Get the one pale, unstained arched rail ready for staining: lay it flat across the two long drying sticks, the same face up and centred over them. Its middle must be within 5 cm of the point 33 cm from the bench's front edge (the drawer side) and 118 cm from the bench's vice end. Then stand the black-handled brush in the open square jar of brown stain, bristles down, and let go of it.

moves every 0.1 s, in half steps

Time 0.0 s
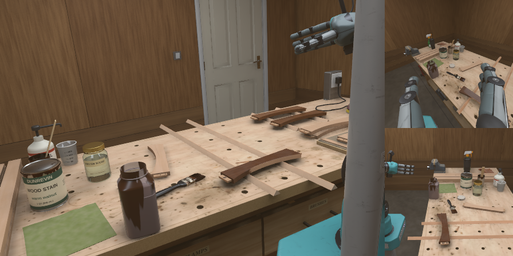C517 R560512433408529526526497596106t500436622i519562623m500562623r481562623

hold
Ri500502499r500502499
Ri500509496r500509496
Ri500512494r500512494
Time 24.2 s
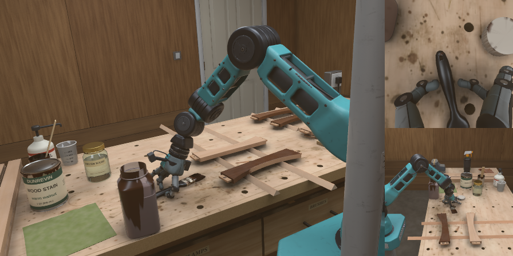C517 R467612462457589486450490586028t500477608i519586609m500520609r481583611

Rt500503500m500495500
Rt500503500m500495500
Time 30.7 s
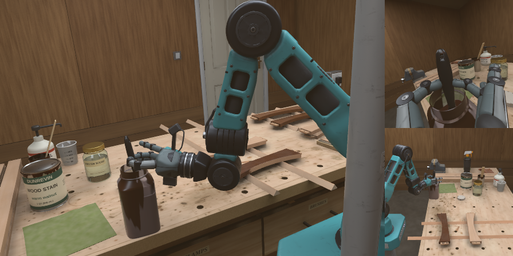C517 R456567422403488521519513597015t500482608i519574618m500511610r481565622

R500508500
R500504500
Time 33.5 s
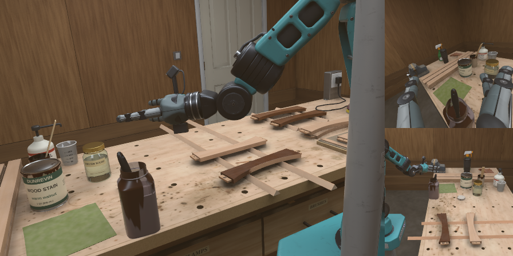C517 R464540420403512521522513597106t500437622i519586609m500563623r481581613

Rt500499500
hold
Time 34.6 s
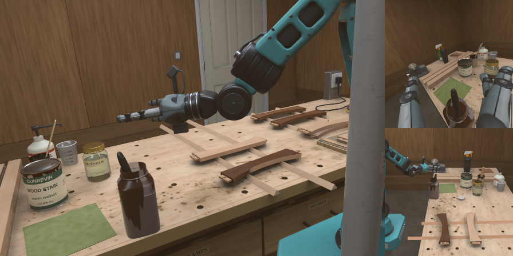C517 R464540420403511521522513597106t500436622i519586609m500563623r481581613

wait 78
Rr500503497
hold
hold
hold
hold
hold
hold
hold
hold
hold
hold
hold
hold
hold
hold
hold
hold
hold
hold
hold
hold
hold
hold
hold
hold
hold
hold
hold
hold
hold
hold
hold
hold
hold
hold
hold
hold
hold
hold
hold
hold
hold
hold
hold
hold
hold
hold
hold
hold
hold
hold
hold
hold
hold
hold
hold
hold
hold
hold
hold
done
